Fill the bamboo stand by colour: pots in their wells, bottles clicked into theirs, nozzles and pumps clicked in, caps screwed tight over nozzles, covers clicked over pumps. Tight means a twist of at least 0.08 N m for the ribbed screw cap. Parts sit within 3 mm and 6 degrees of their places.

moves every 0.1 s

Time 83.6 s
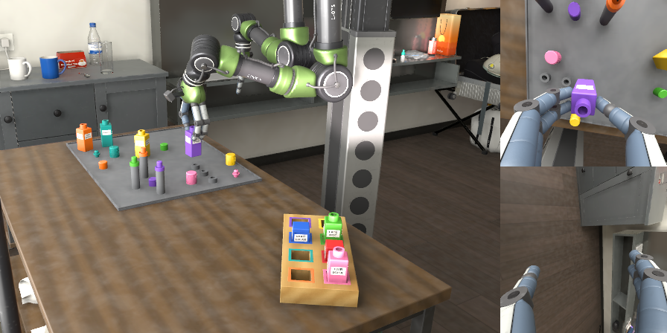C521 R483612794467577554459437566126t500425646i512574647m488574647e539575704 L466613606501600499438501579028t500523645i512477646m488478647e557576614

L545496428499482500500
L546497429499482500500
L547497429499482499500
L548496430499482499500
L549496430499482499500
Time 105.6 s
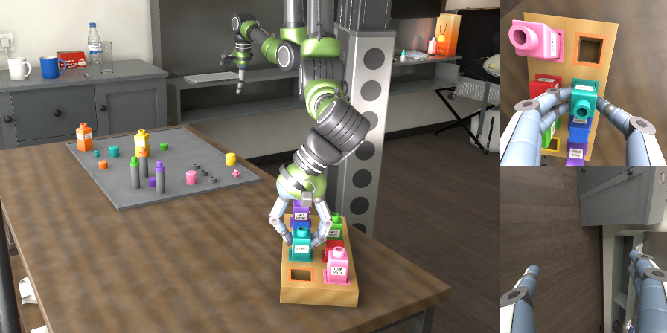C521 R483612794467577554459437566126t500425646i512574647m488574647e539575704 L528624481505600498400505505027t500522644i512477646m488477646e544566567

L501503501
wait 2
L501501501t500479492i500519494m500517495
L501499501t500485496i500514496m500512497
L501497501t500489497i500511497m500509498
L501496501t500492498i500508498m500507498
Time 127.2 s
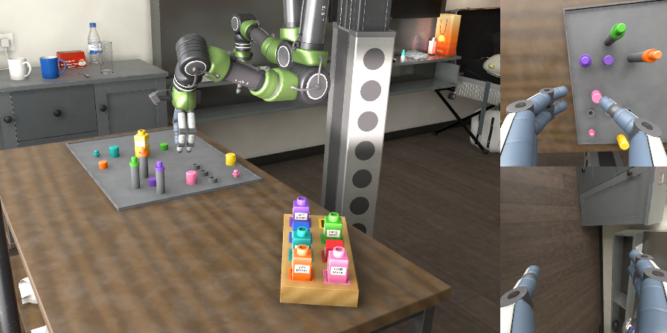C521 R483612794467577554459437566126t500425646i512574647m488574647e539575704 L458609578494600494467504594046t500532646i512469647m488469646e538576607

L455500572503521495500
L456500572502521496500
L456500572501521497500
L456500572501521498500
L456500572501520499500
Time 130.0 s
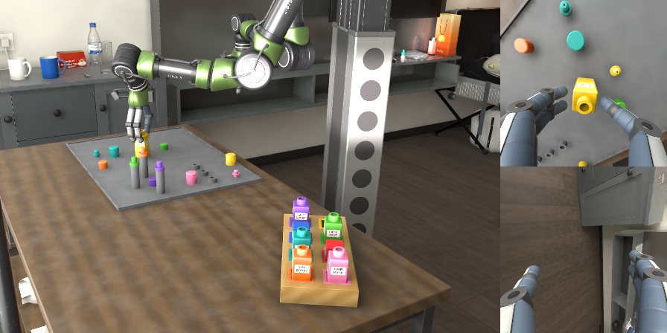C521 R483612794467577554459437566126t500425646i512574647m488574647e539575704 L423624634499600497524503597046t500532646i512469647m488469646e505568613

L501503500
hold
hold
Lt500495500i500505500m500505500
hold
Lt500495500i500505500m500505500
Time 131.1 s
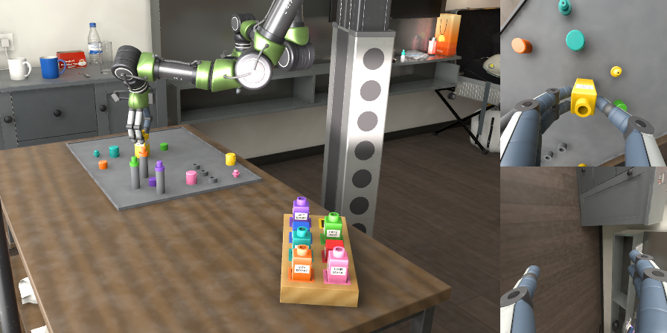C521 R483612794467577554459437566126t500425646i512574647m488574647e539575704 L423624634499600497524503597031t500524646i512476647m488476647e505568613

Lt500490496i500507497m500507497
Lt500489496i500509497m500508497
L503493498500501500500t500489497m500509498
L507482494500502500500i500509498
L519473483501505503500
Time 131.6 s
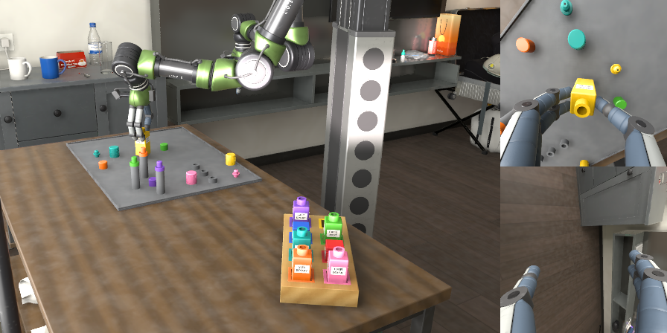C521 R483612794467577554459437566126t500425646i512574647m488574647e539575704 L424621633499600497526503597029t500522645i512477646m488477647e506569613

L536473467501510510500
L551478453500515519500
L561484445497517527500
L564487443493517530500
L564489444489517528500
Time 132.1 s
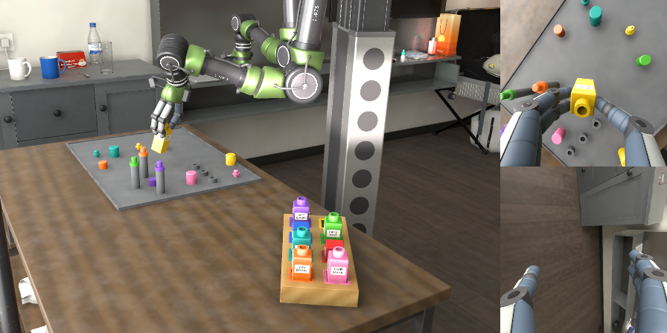C521 R483612794466577554459437566126t500425646i512574647m488574647e539575704 L446613612466594498543518589029t500523645i512477647m488477647e536576610

L553489442485516522500
L536489439480515517500
L524489433477513512500
L521490427474511507500
L526490420471510501500
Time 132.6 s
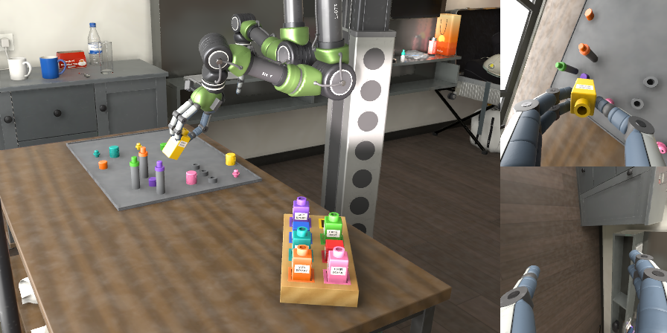C521 R483612794467577554459437566126t500425646i512574647m488574647e539575704 L460608583444581481553552567029t500523645i512477647m488477647e557575617

L531490414469508497500
L535490419471507493500
L537492433476505491500
L537493448481503489500
L537494456484502488500
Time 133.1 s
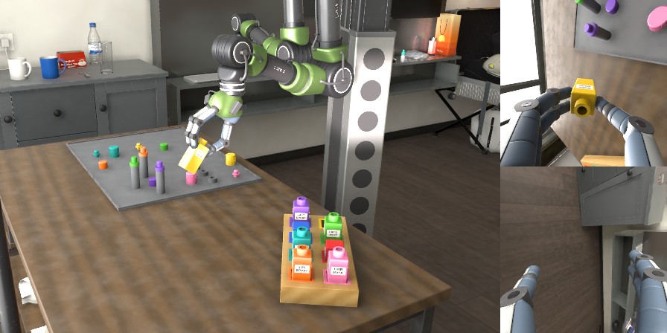C521 R483612794467577554459437566126t500425646i512574647m488574647e539575704 L476604553450575457564566540029t500523645i512477647m488477647e557575621

L538495461487502487500
L541495465489503486500
L544495469491503485500
L546494470492503484500
L554493470493504481500
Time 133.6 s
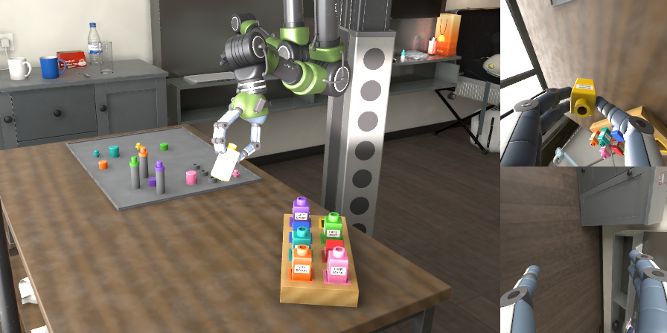C521 R483612794467577554459437566126t500425646i512574647m488574647e539575704 L494601538464578449579555527029t500523645i512477647m488477647e555575623

L568491469495506476500
L580490474499508472500
L584489482505510471500
L580489483512512473500
L573489476518513476500
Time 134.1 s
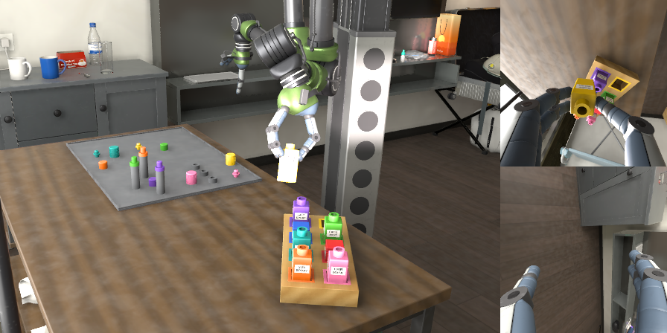C521 R483612794466577554459437566126t500425646i512574647m488574647e539575704 L528597528488590457597520515029t500523645i512477647m488477647e550575624

L563499465525515481500
L554516457532517487500
L541533461532516492500
L525542474523514496500
L511539489512510498500
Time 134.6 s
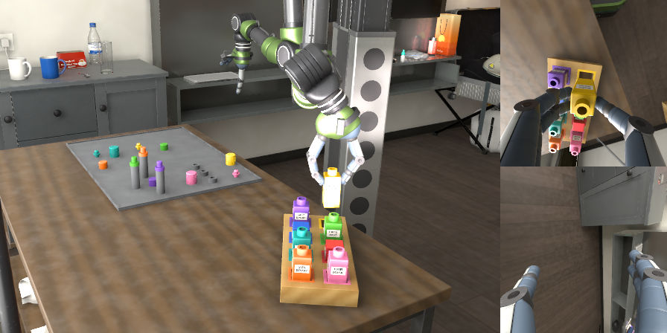C521 R483612794466577554459436566126t500425646i512574647m488574647e539575704 L547608515497600498600503496029t500523645i512477647m488477647e542576600

L503529499
L500516501501502499500
L500508501
hold
hold
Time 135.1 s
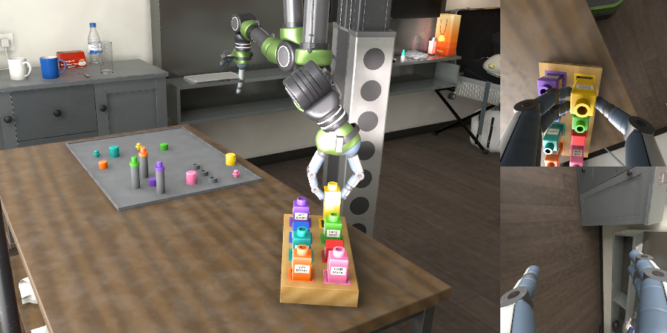C521 R483612794467577554459437566126t500425646i512574647m488574647e539575704 L547614515498600500600502493029t500523645i512477647m488477647e542576600

hold
hold
hold
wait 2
L501502501500500502500
L501505501499500503500
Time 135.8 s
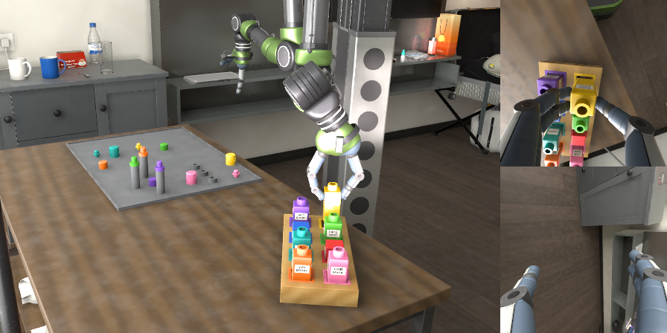C521 R483612794467577554459437566126t500425646i512574647m488574647e539575704 L547614515498600500600502493029t500523645i512477647m488477647e542576600

L501507501
L501507501
L501507501
L501507501
L500510500
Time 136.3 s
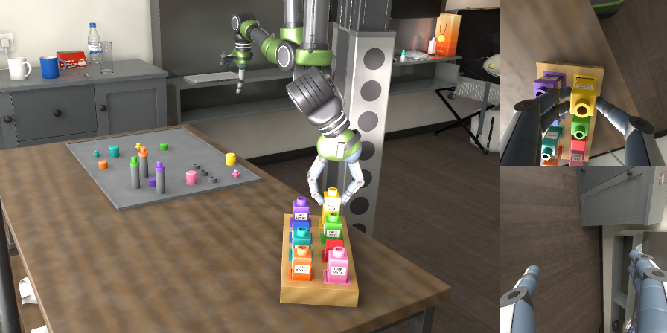C521 R483612794467577554459437566126t500425646i512574647m488574647e539575704 L547618515495600499600504493029t500523645i512477647m488477647e543576601

L500513500
L500514501
L501513501
hold
Lt500490497m500510496
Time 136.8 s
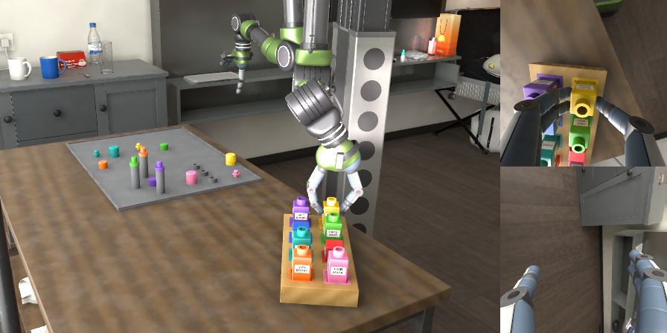C521 R483612794467577554459437566126t500425646i512574647m488574647e539575704 L547623515495600499600504493029t500523645i512477647m488477647e543576602

L500500500
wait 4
L500500501
hold
hold
L501502501t500483494i500514495m500514495
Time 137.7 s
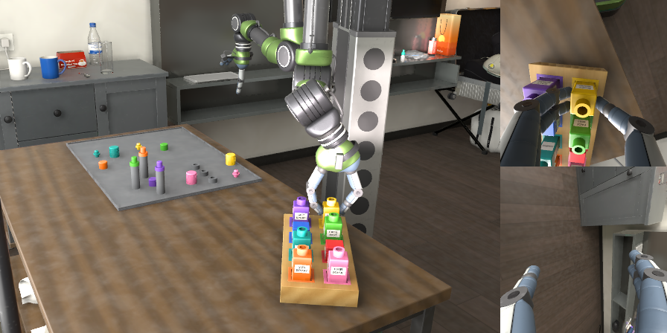C521 R483612794467577554459437566126t500425646i512574647m488574647e539575704 L547623515496600499600504493029t500523645i512477647m488477646e543576602

L501505501t500474489i500521492m500521492
L500509501i500522492m500522492
L500513502
L500517503
L500520504t500474488i500521493m500521493
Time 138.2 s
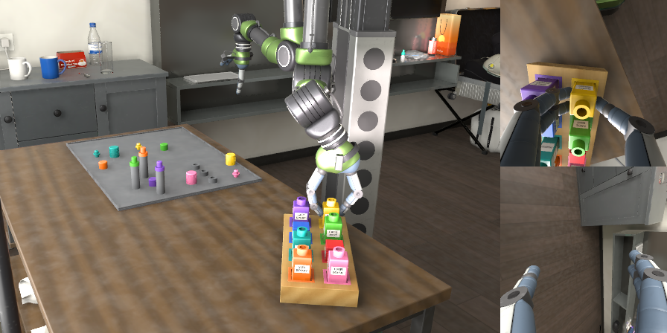C521 R483612795467577554459437566126t500425646i512574647m488574647e539575704 L547624515496600497600504493027t500522644i512477646m488477645e543576602

L500521504
hold
L499514503
L499509502
L499505502
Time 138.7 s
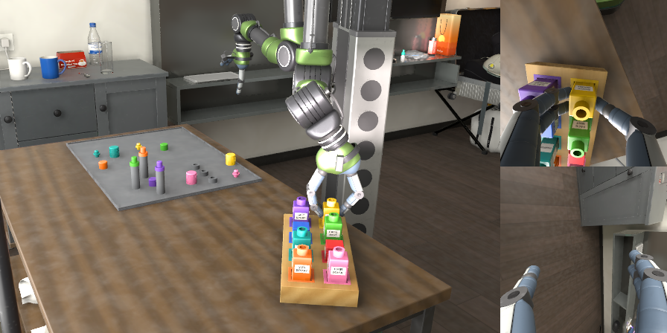C521 R483612795466577554459437566126t500425646i512574647m488574647e539575704 L548624515495600498600504493027t500521643i512476646m488477645e543576602

L499502501
L499502501
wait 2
L499501501t500477491i500520493m500519494
L499499501t500483495i500515496m500514497
L499498501t500488497i500510497m500510498
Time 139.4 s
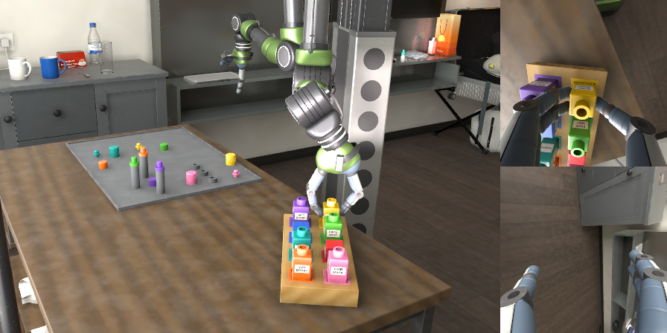C521 R483612794466577554459436566126t500425646i512574647m488574647e539575704 L547624515496600499600504493028t500522644i512477646m488477646e543576602

L500496501t500491499i500508499m500507499
L500496501t500493499i500506499m500505499
L500495501t500494499i500504499m500504499
Lt500495499i500504499m500503499
Lt500496499i500503499
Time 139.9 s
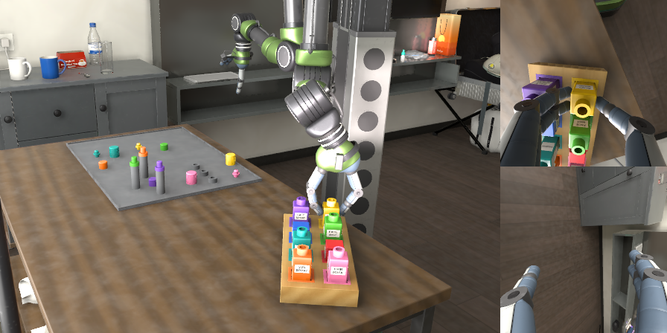C521 R483612794467577554459436566126t500425646i512574647m488574647e539575704 L547623515496600499600504493030t500523645i512476647m488476647e543576602

Lm500502499
Lt500496499i500502499
Lt500497499
Li500501500m500501500
Lt500499500
L500498500t500501500i500499500m500499500
L500497500t500502500i500498500m500498500
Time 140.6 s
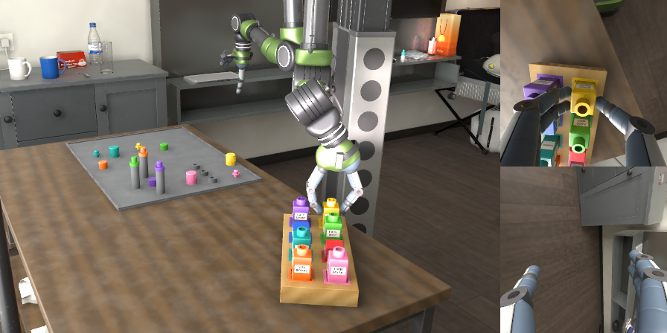C521 R483612794467577554459436566126t500425646i512574647m488574647e539575704 L547623515495600499600504493032t500525646i512475647m488475647e543576602

L500494501t500503500i500497500m500496500
L500485501t500504500i500495500m500495500
L498474502501501500500t500504500m500497500
L488464507500505501500t500503500
L475462515501510501500
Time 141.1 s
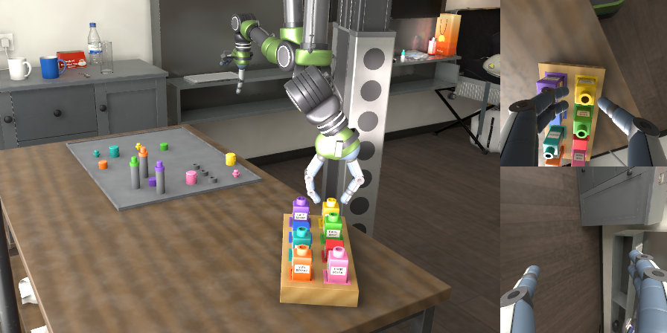C521 R483612794467577554459436566126t500425646i512574647m488574647e539575704 L546615515495600499600505491042t500530646i512470647m488471647e542576601

L460474524500515500500
L450488529501517500500
L445502533500518500500
L446508536501518501500
L448511539501519501500
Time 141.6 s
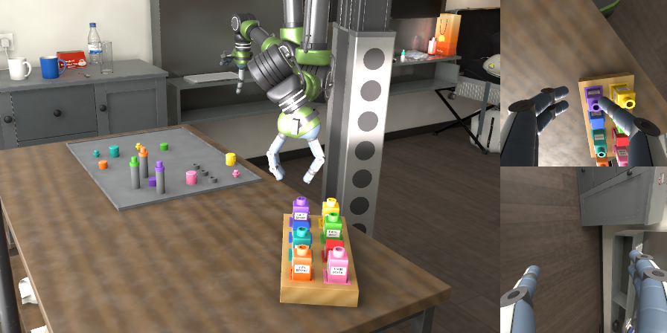C521 R483612794467577554459437566126t500425646i512574647m488574647e539575704 L525609528496600500594504467043t500530646i512470647m488471647e543577609

L451511541501520501500
L454511545500520501500
L458512549500520501500
L464512554501520501500
L469512557501521501500
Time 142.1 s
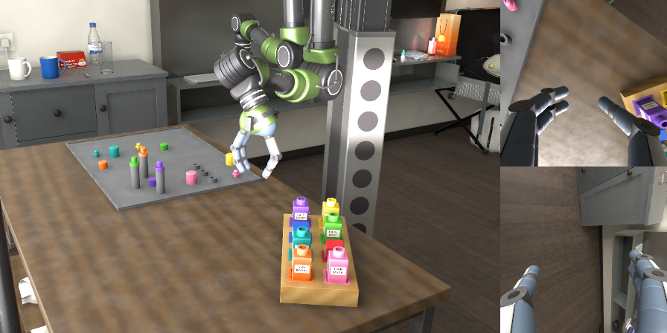C521 R483612794467577554459437566126t500425646i512574647m488574647e539575704 L505614548496600502580504440043t500530646i512470647m488471647e551576618

L475512560501521501500
L479512561501520501500
L484512563501519501500
L488511564502519501500
L492513564502519501500
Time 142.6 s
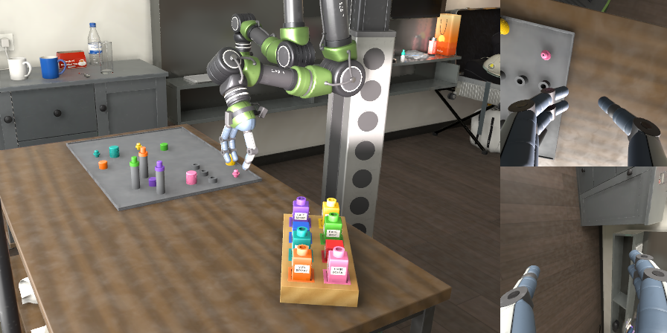C521 R483612794467577554459437566126t500425646i512574647m488574647e539575704 L495619575497600503559505419043t500530646i512470647m488471647e566574620

L495515562502518501500
L497519554501516501500
L498521543501513501500
L499520527501509500500
L499516514
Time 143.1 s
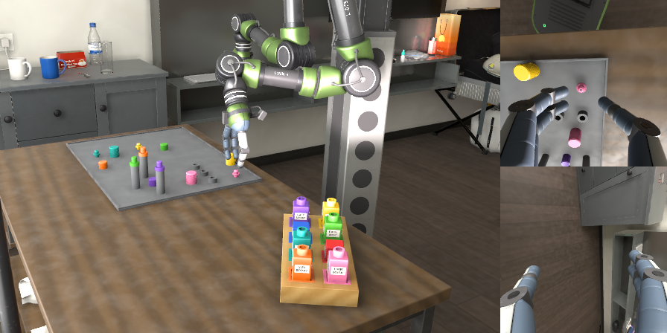C521 R483612794467577554459437566126t500425646i512574647m488574647e539575704 L494627597497600505539505408043t500530646i512470647m488471647e574572611

L500510505
hold
hold
hold
hold
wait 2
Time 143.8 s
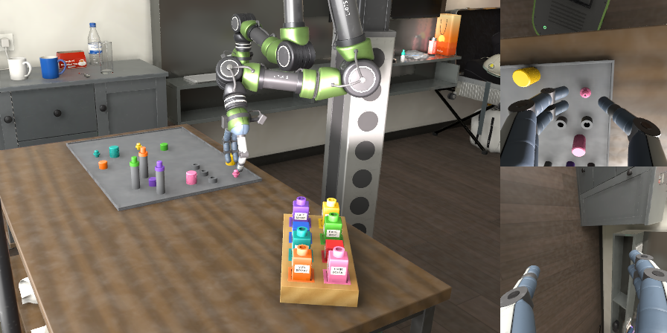C521 R483612794467577554459437566126t500425646i512574647m488574647e539575704 L494629598498600505538506408043t500530646i512470647m488471647e574572610

L501505499t500495500i500506500m500505500
L501510498
L501515498t500495500i500506500m500505500
L501516498t500498500i500502499m500502500
L500514499t500498499i500502499
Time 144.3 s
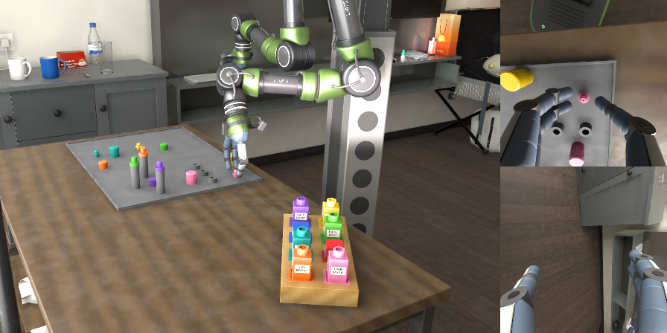C521 R483612794467577554459437566126t500425646i512574647m488574647e539575704 L494635597498600505538506408032t500525646i512476647m488476647e574572611

L500511499t500497500i500503500m500503500
L500506500t500498500i500502500m500501500
Lt500499500m500501500
Lt500499500i500501500m500501500
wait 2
Lt500496499i500503499m500503499
Lt500492498i500506498m500506498
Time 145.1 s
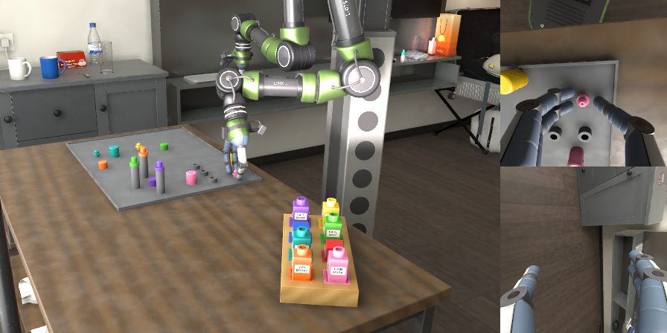C521 R483612794467577554459437566126t500425646i512574647m488574647e539575704 L494636597498600505538506407026t500522645i512479646m488479646e574572611

Lt500491497i500506498m500506498
Li500505499m500505499
Lt500496499i500504500m500504500
Lt500499500i500502500m500502500
L500494497t500500501m500501500
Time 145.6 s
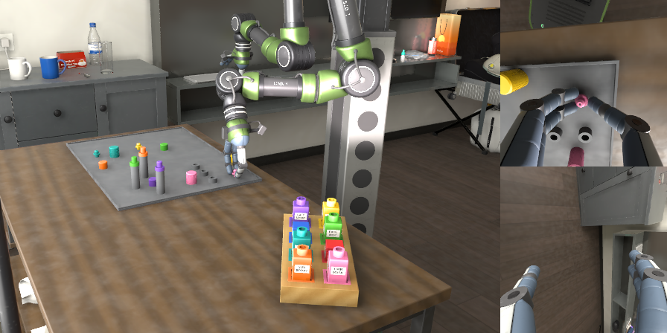C521 R483612794467577554459437566126t500425646i512574647m488574647e539575704 L494637597498600505538506407013t500515643i512485645m488485645e574572611

L500483492t500499500
L498474476t500498500i500502500m500501500
L496473455t500497500
L495477436i500503500m500502500
L495482425t500497499i500504499
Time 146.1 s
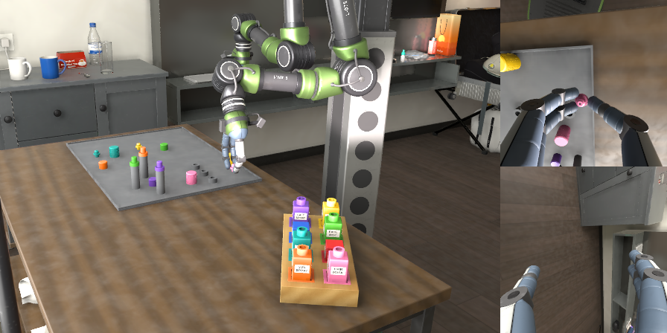C521 R483612794466577554459437566126t500425646i512574647m488574647e539575704 L492628584497600506538507408012t500514644i512485646m488485645e571572617

L497485420t500496498i500505498m500504499
L499487418
L502487418t500495498i500506498m500505499
L506487418t500495499m500504499
L511487419
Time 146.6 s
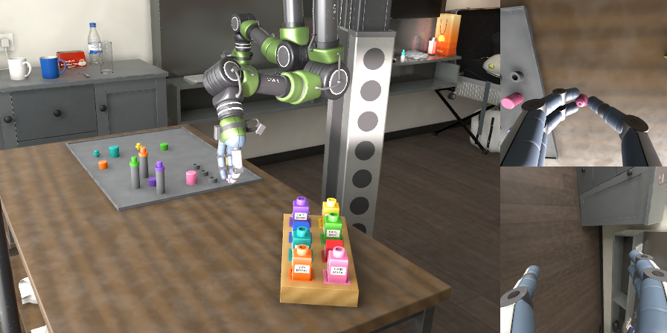C521 R483612794467577554459437566126t500425646i512574647m488574647e539575704 L492622549498600506538507408010t500514644i512486646m488486646e552576617

L515487420
L520487422t500494498
L525487423
L531487425
L537486427
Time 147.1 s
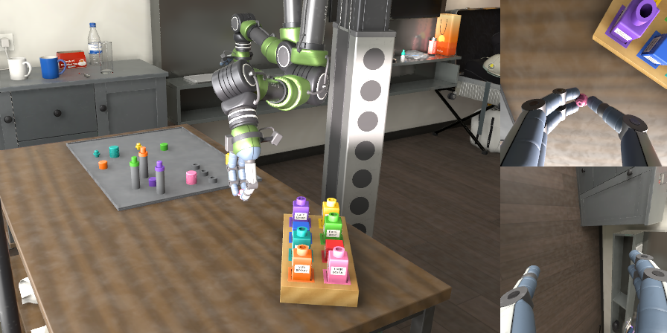C521 R483612794467577554459437566126t500425646i512574647m488574647e539575704 L501616515498600506538507408010t500513644i512486646m488486646e538576601

L541486430
L545486433
L549487436
L552487438
L554488441
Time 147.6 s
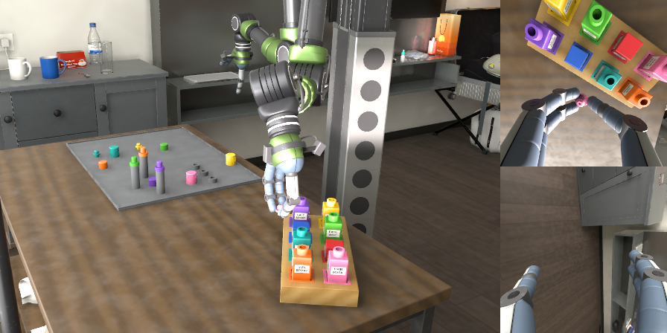C521 R483612794467577554459437566126t500425646i512574647m488574647e539575704 L521611485498600506538507408010t500513644i512486646m488486646e536571580

L555489443
L551493449
L544501458
L531507471
L518511484
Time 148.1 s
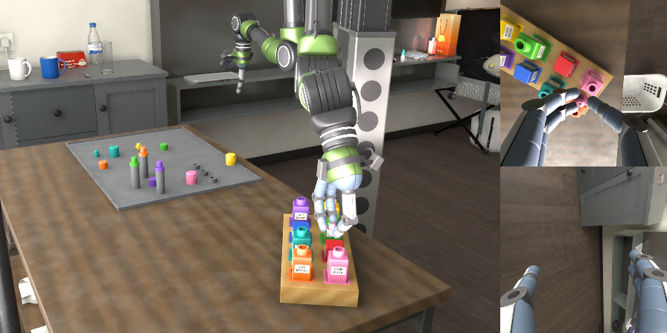C521 R483612794466577554459436566126t500425646i512574647m488574647e539575704 L542610464497600506538507408010t500513644i512486646m488486646e541563562

L508508494
L502505500
hold
hold
hold
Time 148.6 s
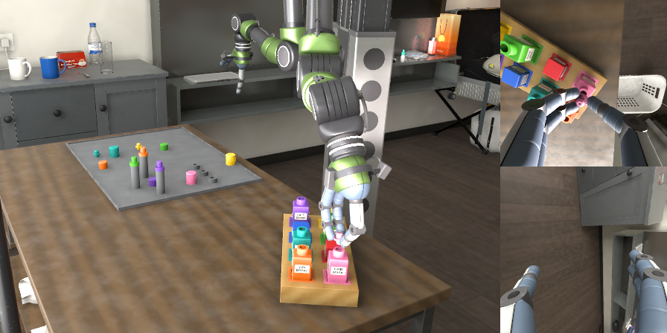C521 R483612794467577554459436566126t500425646i512574647m488574647e539575704 L544612462498600506538506408010t500513644i512486646m488486646e542563561

hold
hold
hold
L501498502
hold
hold
L500498501
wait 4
L501499501
hold
hold
L501499500503500500500
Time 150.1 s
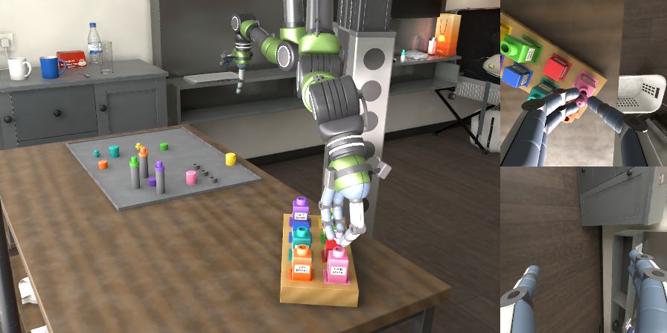C521 R483612794467577554459436566126t500425646i512574647m488574647e539575704 L544612462498600506538506408010t500513644i512486646m488486646e542563561

L501500500506500500500
L501500499509500500500
L501500499509500501500
L501499499507500501500
L501499500505500500500
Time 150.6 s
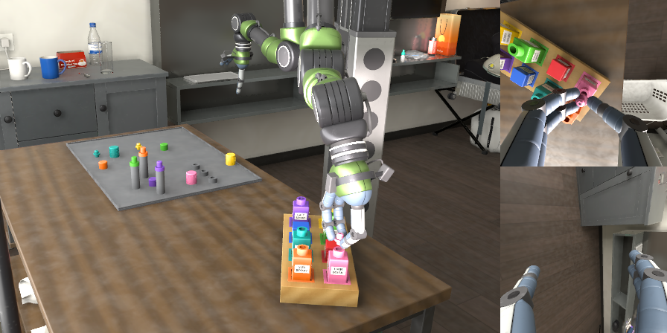C521 R483612794467577554459436566126t500425646i512574647m488574647e539575704 L544612462497599517537516409010t500513644i512486646m488486646e542558555

hold
L500499501
hold
hold
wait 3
L501502501500500501500
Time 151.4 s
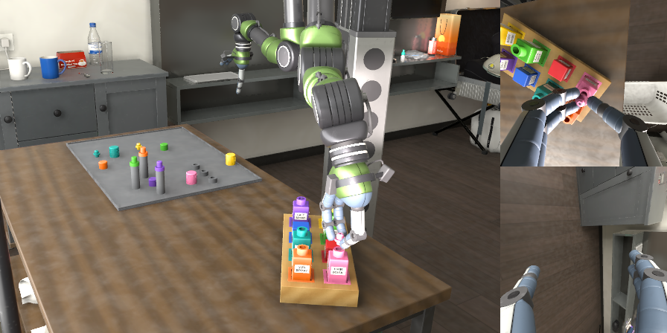C521 R483612794467577554459436566126t500425646i512574647m488574647e539575704 L544612462498598519537518409010t500513644i512486646m488486646e542557553

L501504501
L501506501
L500505501
L500504501
L500503501
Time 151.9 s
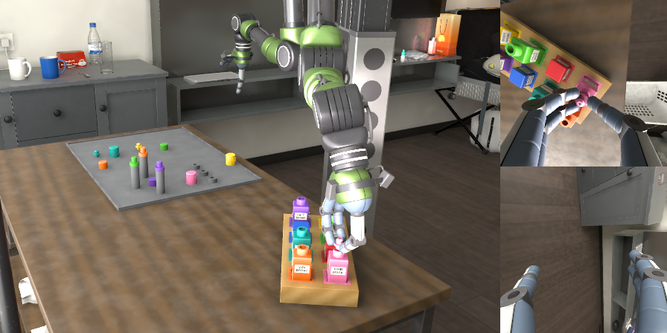C521 R483612794467577554459436566126t500425646i512574647m488574647e539575704 L544615462497598519537519409010t500513644i512486646m488486646e542557553

hold
hold
hold
Lt500497499i500503499m500502499
Lt500501500i500501500m500501500
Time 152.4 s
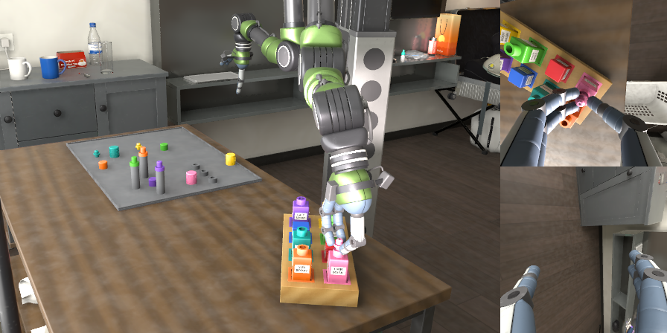C521 R483612794467577554459436566126t500425646i512574647m488574647e539575704 L544615461497598519537519409011t500513644i512485646m488486646e542557553

Lt500502500i500499500m500499500
Lt500503500i500497500m500497500
hold
Lt500501500
L501498501498500501500t500501500
